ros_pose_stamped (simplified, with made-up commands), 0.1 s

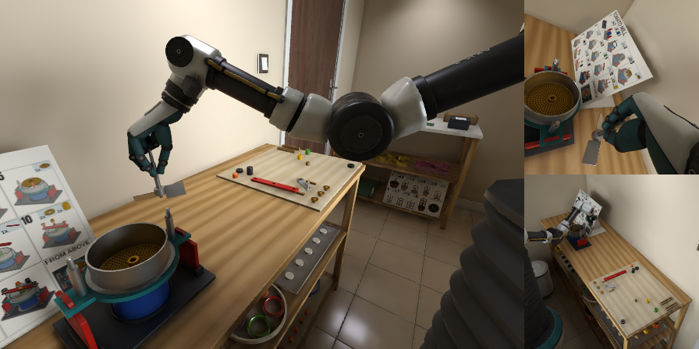R 681 -254 218, 0 0 -100, 93 38 0, 0, tips 15 39 124, 24 51 125, 6 56 125, -10 43 56, -22 42 51. Base. Camera 416 200 425, 8 -91 -41, -99 -10 2
pose: {position: {x: 0.6810, y: -0.2541, z: 0.2176}, orientation: {x: 0.558, y: 0.830, z: -0.001, w: 0.001}}
gripper: {position: 0.0000}
thumb: {thumb_x: 0.0150, thumb_y: 0.0392, thumb_z: 0.1242}
index: {index_x: 0.0241, index_y: 0.0513, index_z: 0.1253}
middle: {middle_x: 0.0060, middle_y: 0.0559, middle_z: 0.1255}
ring: {ring_x: -0.0105, ring_y: 0.0432, ring_z: 0.0562}
little: {little_x: -0.0218, little_y: 0.0415, little_z: 0.0513}
base: {forward: 0.0000, left: 0.0000, turn_left: 0.000}

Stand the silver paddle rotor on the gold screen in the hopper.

pose: {position: {x: 0.6809, y: -0.2542, z: 0.2178}, orientation: {x: 0.558, y: 0.830, z: -0.001, w: 0.000}}
thumb: {thumb_x: 0.0141, thumb_y: 0.0463, thumb_z: 0.1218}
index: {index_x: 0.0237, index_y: 0.0502, index_z: 0.1249}
middle: {middle_x: 0.0057, middle_y: 0.0499, middle_z: 0.1229}
ring: {ring_x: -0.0107, ring_y: 0.0435, ring_z: 0.0560}
little: {little_x: -0.0211, little_y: 0.0407, little_z: 0.0521}
base: {forward: -0.0001, left: 0.0002, turn_left: 0.000}
